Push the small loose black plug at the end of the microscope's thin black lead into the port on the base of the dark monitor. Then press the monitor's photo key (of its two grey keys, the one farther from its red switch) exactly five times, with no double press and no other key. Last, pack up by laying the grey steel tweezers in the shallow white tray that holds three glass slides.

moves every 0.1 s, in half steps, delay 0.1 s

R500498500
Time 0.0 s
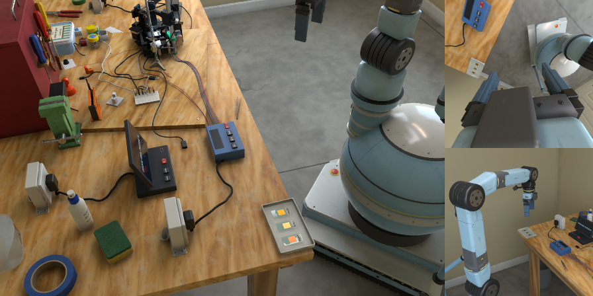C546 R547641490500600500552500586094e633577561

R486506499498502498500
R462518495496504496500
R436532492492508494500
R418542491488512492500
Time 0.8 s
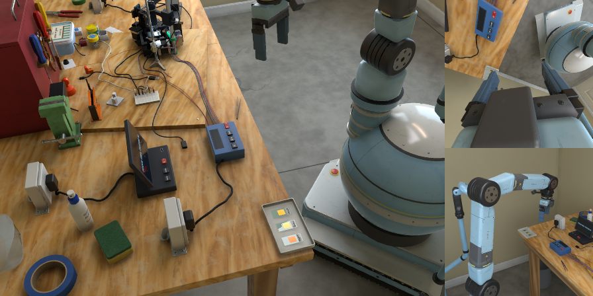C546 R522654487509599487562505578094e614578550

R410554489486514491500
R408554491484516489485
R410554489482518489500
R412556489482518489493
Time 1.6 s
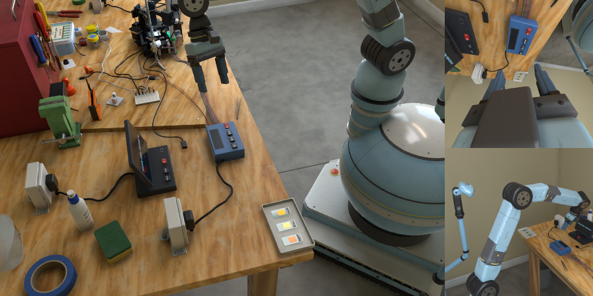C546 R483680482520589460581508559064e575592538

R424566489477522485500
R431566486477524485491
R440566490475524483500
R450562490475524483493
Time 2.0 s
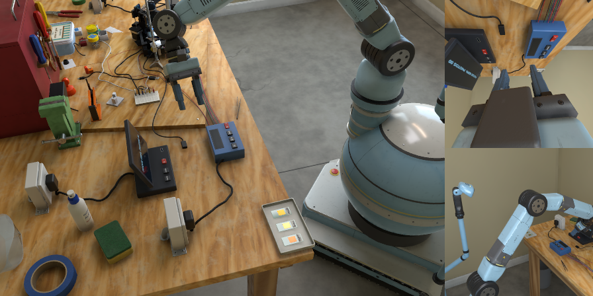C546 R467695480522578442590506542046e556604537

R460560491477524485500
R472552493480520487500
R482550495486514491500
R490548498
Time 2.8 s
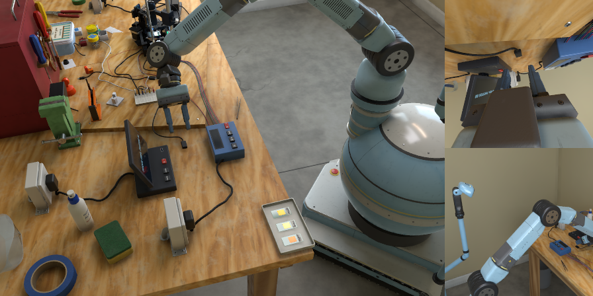C546 R457714478520564426597500526039e539619542

hold
hold
hold
R502494500
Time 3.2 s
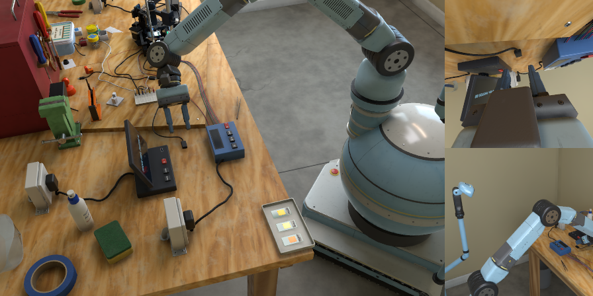C546 R457714478520564426597500526039e539619542

hold
hold
hold
R506516492500502500496
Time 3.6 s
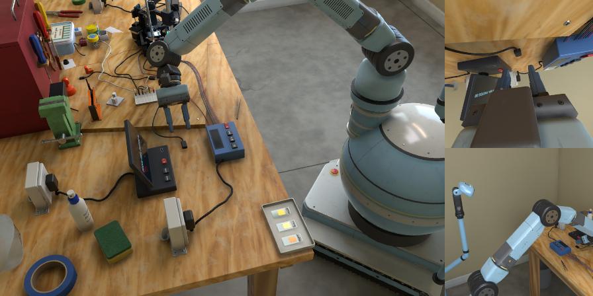C546 R458714478520564426597500526039e539618542

R509536484500504500491
R507542482
R506536490500500500495
R504526494
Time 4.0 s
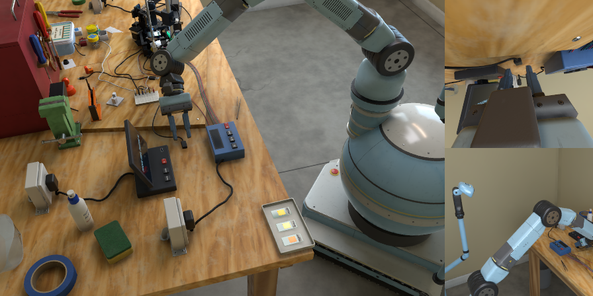C546 R459720475518564426597500524030e538620541

R502512498
hold
R502500500
R502498500500500500472
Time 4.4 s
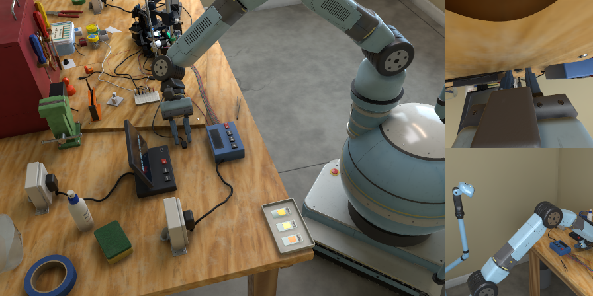C546 R459724475519564426597500524027e536622540

hold
hold
hold
hold
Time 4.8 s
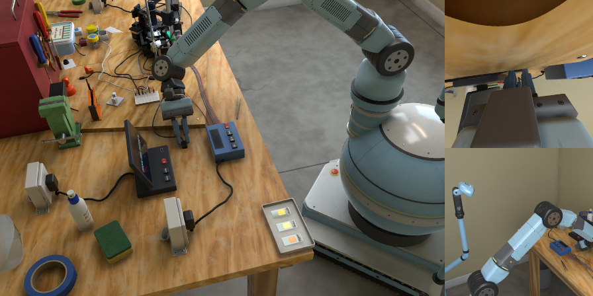C546 R459724475519564426597500524015e536622540

hold
R498482498502498504500
R498468498506494510500
R498464496511486518500
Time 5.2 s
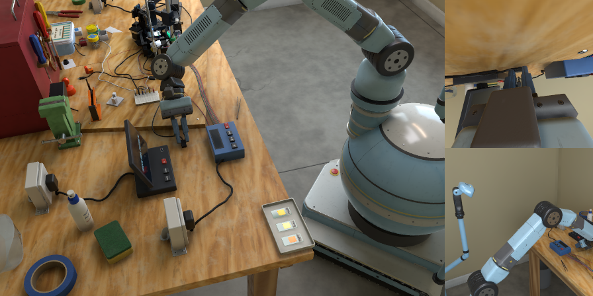C546 R459722475518565426597502526015e537622540

R496472496515480523500
R494476496517478525500
R492474494517478525500e521486471
R492478494517478525500e521486471
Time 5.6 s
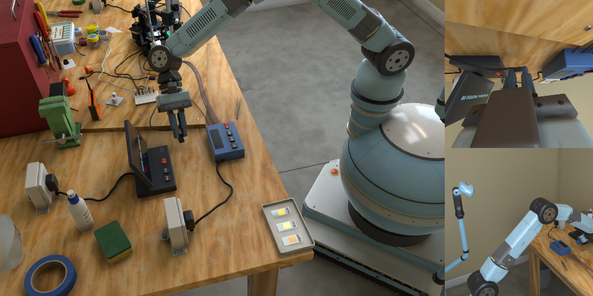C546 R458716474516576437590514540015e541618537

R492480494517478527500e521486475
R490480494515478527500e521486477
R490482492515478525500e519488477
R490484492517478525500
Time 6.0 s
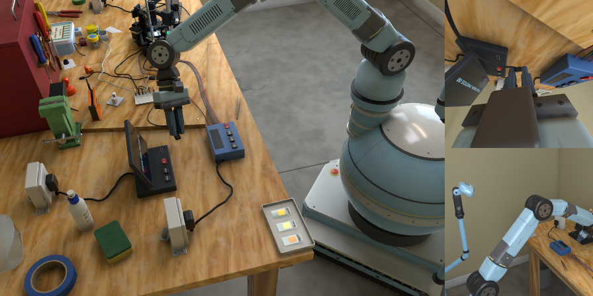C546 R455712473510585448578526557015e546615531

R490486492517478527500
R490488492517478527500
R488488492517480527500
R488488492517480527500
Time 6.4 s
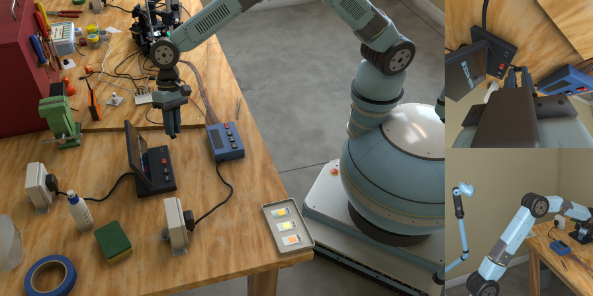C546 R453710471500592460562532572015e550613527

R490492494517478527500
R490494492515478525500
R488494492515478525500
R488496492517478527500
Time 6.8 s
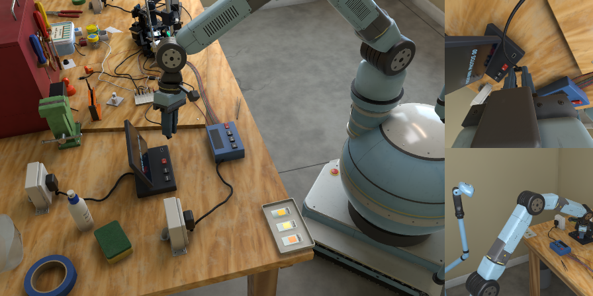C546 R450709470487594470543533584015e554610523

R490496492517478527500
R492498492517478527500
R492500494517478527500
R492500492517478527500
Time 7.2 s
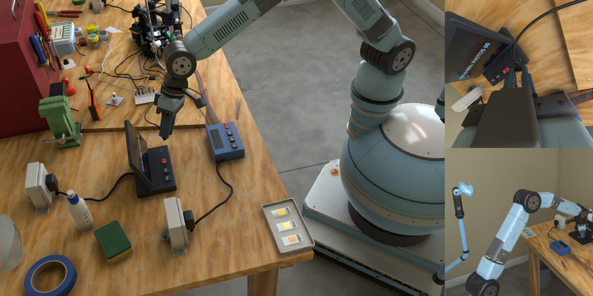C546 R447709469472593478521529593015e558609519

R492502494517478525500
R494504494515478525500
R496504494515478527500
R498504494517478527500
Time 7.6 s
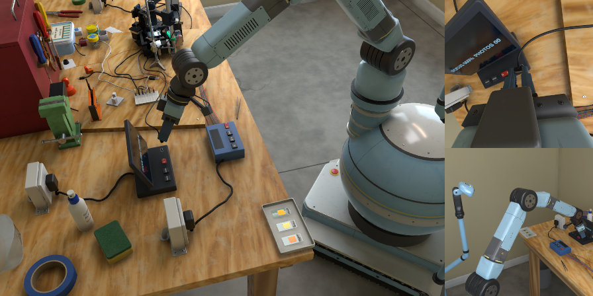C546 R446710467457589483501520598015e562607516

R498506496517478527500
R498508498515480525500
R500508498513482522500
R500506496511486518500
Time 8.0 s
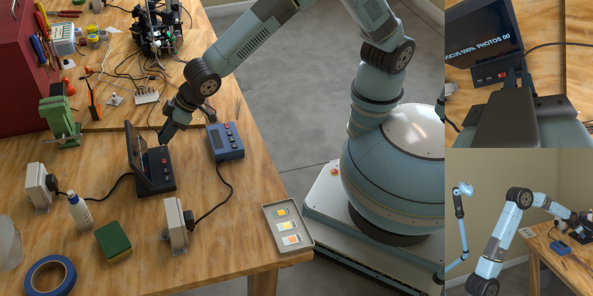C546 R445712467443581485482506598015e566606511

R500506498508490512500
R502504500504494506500
hold
hold
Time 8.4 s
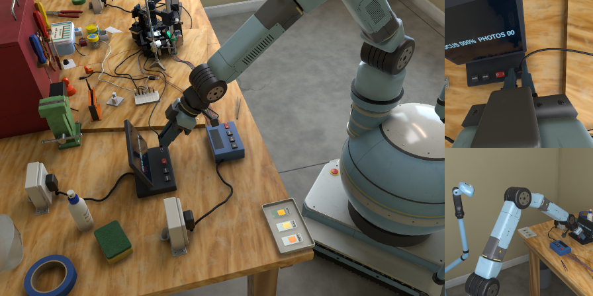C546 R445714467438577485476500597015e568607508

hold
hold
R500508498
R500518498500502502500
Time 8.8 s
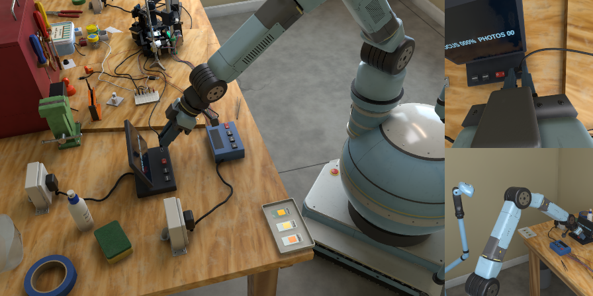C546 R445714467438577484476500597015e568607508

R500518500
R502510500
R500508500
R502508498
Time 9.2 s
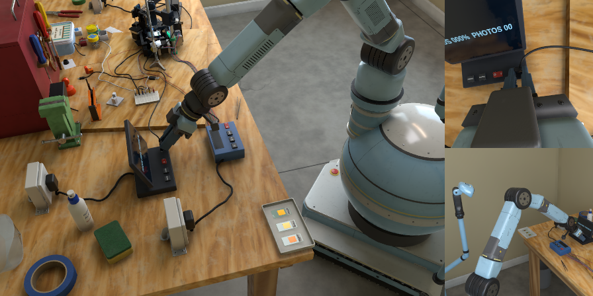C546 R445718467437576485477500597015e567608506

R502510500
R502514500
R500518500
R500522500
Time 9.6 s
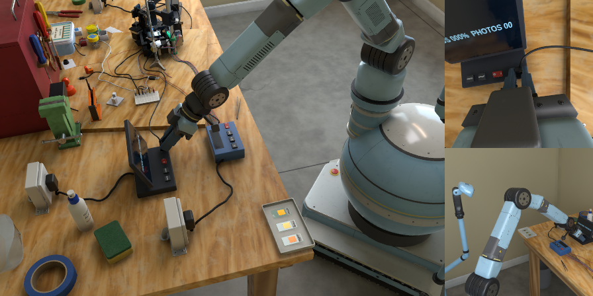C546 R445718466436576485477500597015e567609505

hold
hold
R500512500
R500502500
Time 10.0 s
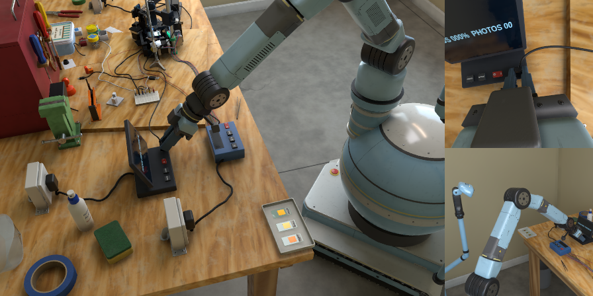C546 R445718466436575484477500597015e568609505

R500496500
R500494500
R500492500
hold
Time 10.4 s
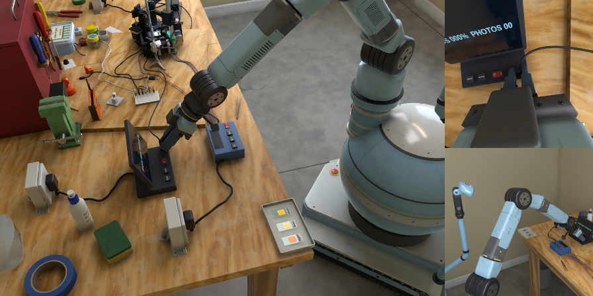C546 R445718466438577485477500597015e567609506

hold
R502494500500500502517
hold
hold
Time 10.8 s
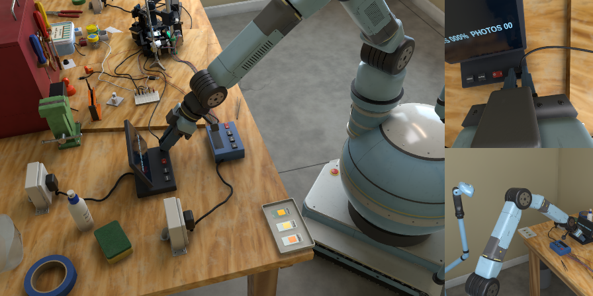C546 R445718466438577485477500597017e567609506

R502496500
hold
hold
hold
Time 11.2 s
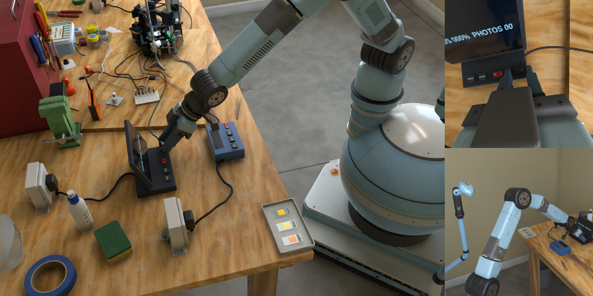C546 R445718467437576485477500597032e567608506

hold
R516486503
R530474501500500498483
R527468475502500490500
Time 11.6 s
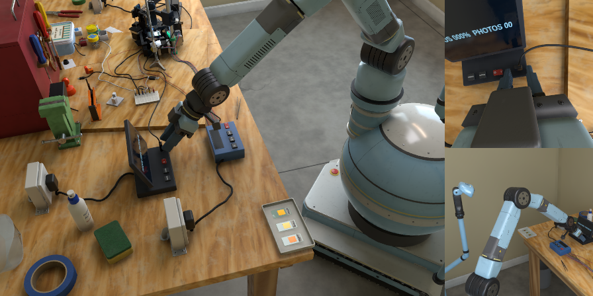C546 R447716467437577485477500597032e569608506

R516474445505500482469
R505482418505500482500
R497492404503500484500
R491504404503500484500
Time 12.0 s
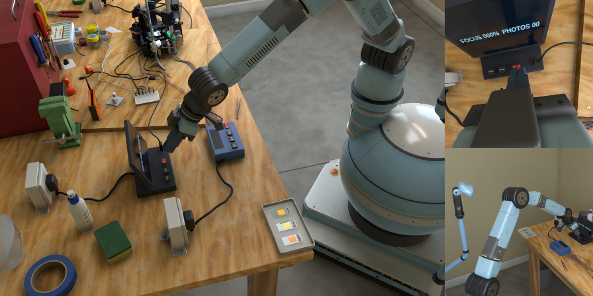C546 R450712454447584487477500597000e570608504

R491510416503500484500
R492516438503500486500
R493520460502500488500
R495514480502500492500
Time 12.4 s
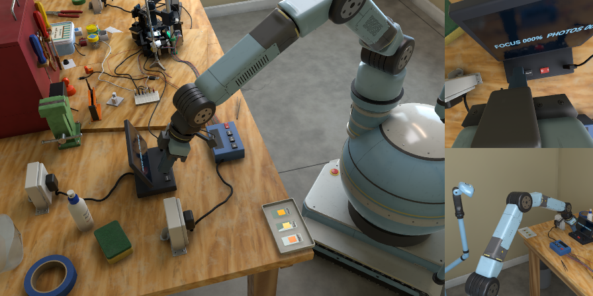C546 R448715438457590490477500597000e563618496

hold
R502496498
hold
R502500500
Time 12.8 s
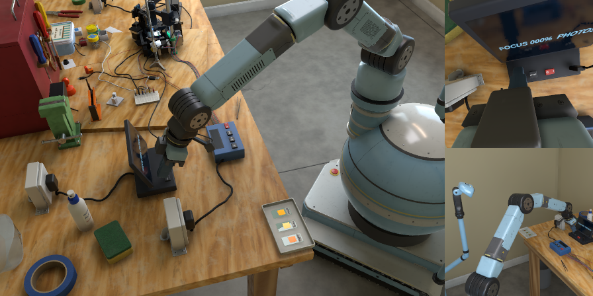C546 R448716436459591491477500597000e561622494

R502506500498498500500
R502512500
R500512502
R502510500
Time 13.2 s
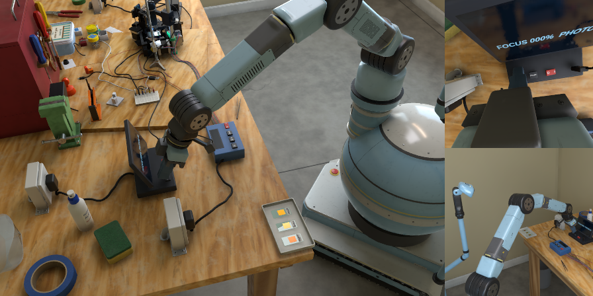C546 R448718436459591489476500597000e560622495

R500506500
R500508500
hold
hold
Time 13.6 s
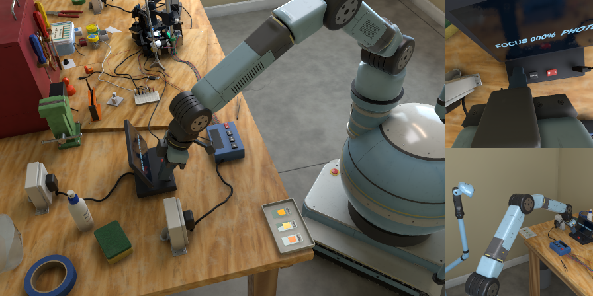C546 R448719436459590489476501597000e560622494

R500494500
R500484500
R500490500
R502502500
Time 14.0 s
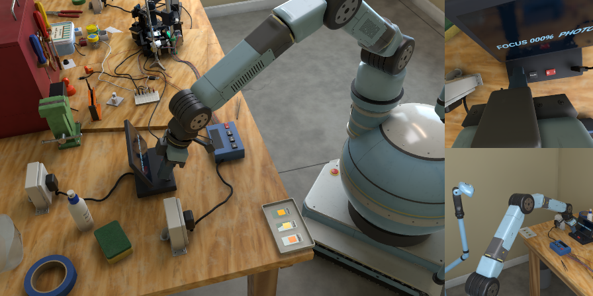C546 R448717436459591489476500597000e560622495

R502508500
R500506498
R500506498
hold
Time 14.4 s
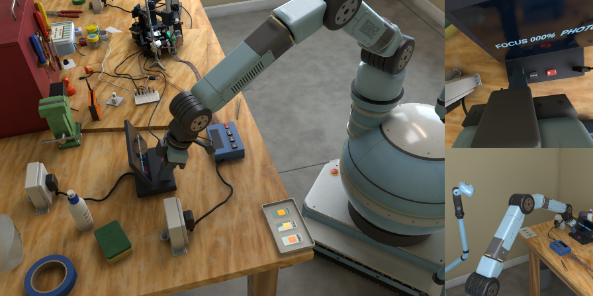C546 R448719436459591489476500597000e560622495

R502494500
R502484500
R502490500
R500502500
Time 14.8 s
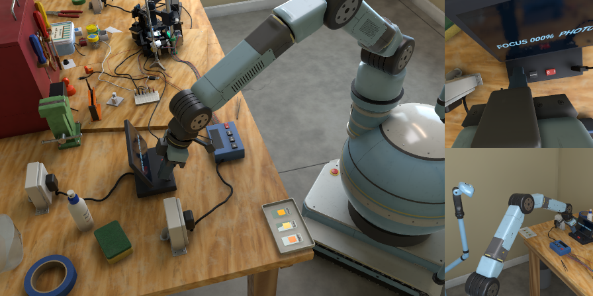C546 R448717436459591489476500597000e560622495

R500508500
R500506500
R500506500
hold
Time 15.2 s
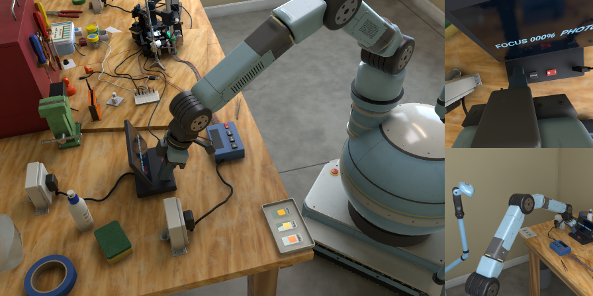C546 R448719436459591489476500597000e560622495

R500494500
R500484500
R500490500
R500502498
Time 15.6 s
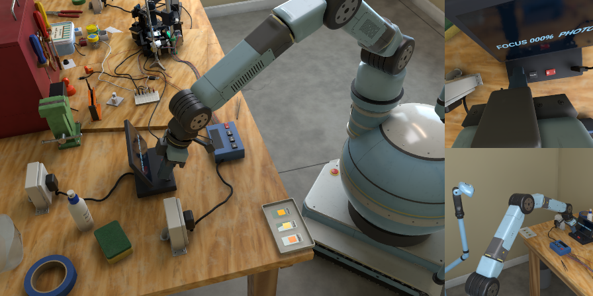C546 R448717436459591489476500597000e560622495

R502508498
R502506500
R502506500
hold
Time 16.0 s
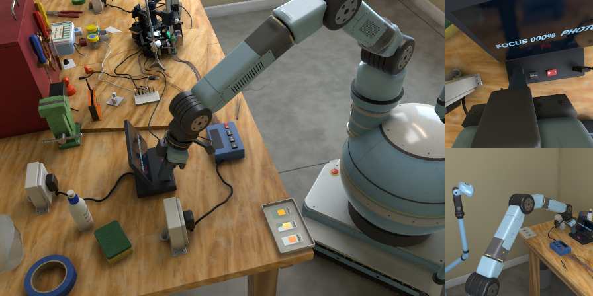C546 R448719436459590489476501597000e560622495

R500494500
R502484500
R500490500
R500502500
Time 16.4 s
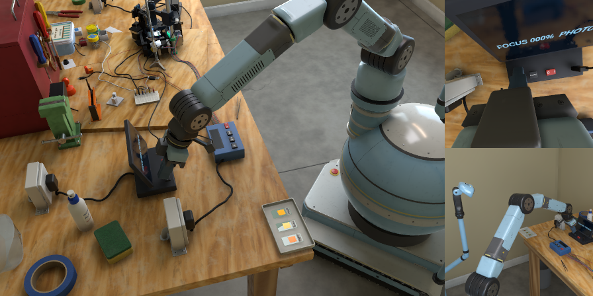C546 R448717436459591489476500597000e560622495

R500508500
R502506500
R502506500
R502506500
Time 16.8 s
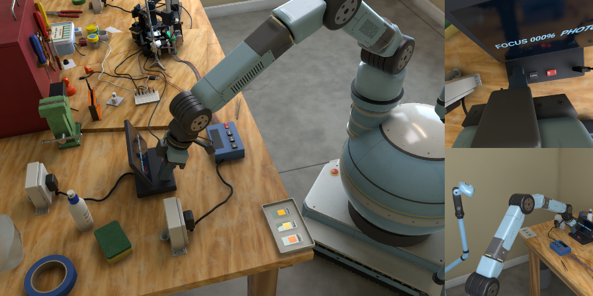C546 R448719436459590489476501597000e560622495

hold
R502506500
hold
hold
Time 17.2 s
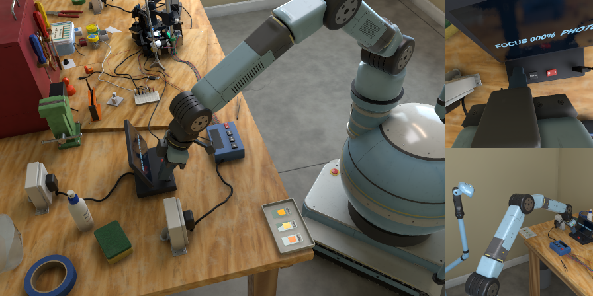C546 R448719436458590489476501597000e560622495

R502488500
R504466502
R516448513500496498500e521470515
R531442529502490498500e529454529
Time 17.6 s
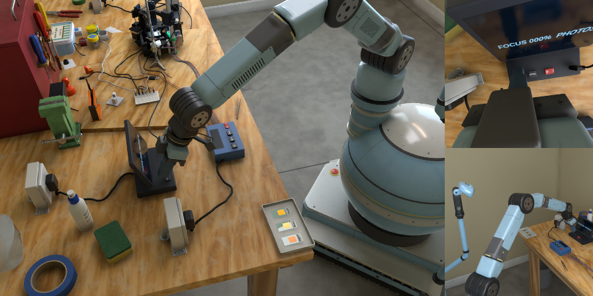C546 R448715437459591489476501597000e561621495

R542448543506480496500
R544460552510470492500
R546468564512466492500
R553472572512464492510
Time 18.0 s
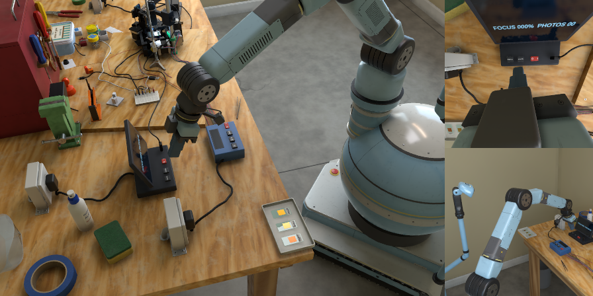C546 R457705447465593487459497591000e566610505

R557476580510464490508
R557480586510464490512
R559484592512464492500
R561488596512464492509
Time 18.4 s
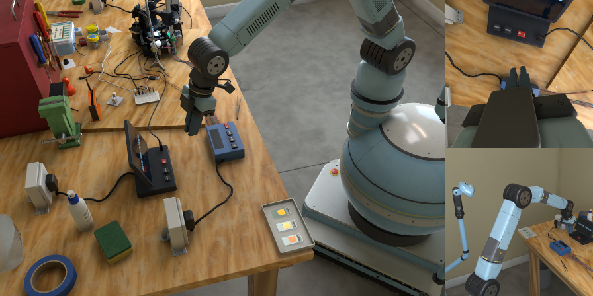C546 R467701462473595486439494579008e571599521

R562494598512464490500
R560498598512464490506
R557504596512464490500
R555506594510464490506
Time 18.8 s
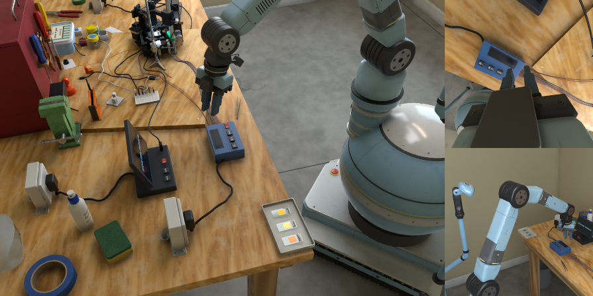C546 R480700483483598488419493559023e578591535

R553510588510464490500e527482535
R551514584512464490506
R547520574512464492500
R538524569512466492504
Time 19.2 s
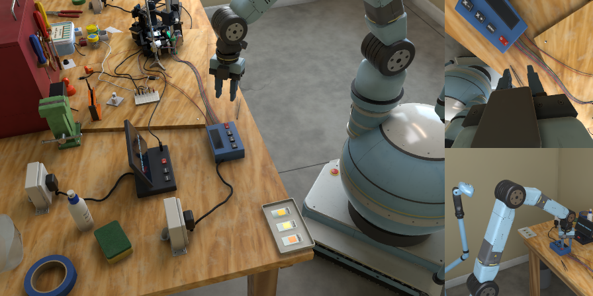C546 R493703505493600493405496531035e584587544

R532526555510468492500
R526530543508472492500
R519536531506484496500
R511536520
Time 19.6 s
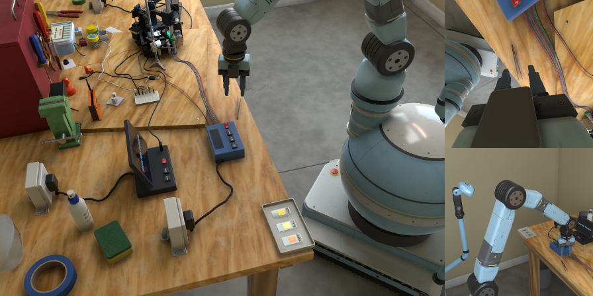C546 R499710516500600499400500509039e585586548

R506522510
R502506502500500500500
hold
hold
R504522498502500500496
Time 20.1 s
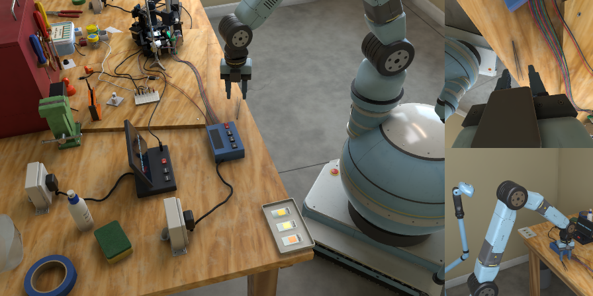C546 R500715518500600499400500508039e583587548

R506546498
R504550498502502498494
R502538498500502500494
R502524498
